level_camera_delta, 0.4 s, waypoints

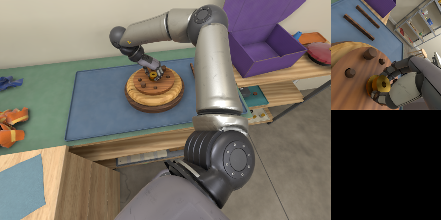R -53 485 447, 0 100 0, 99 0 -14, 26, tips 12 20 104, 18 58 105, 3 59 105, -10 53 102. Base. Head -45 61. Camera 608, 0 87 49, 100 0 0

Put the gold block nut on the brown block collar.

R502500499501618500485t503515496i499491498m500494498 B500500500 E500500
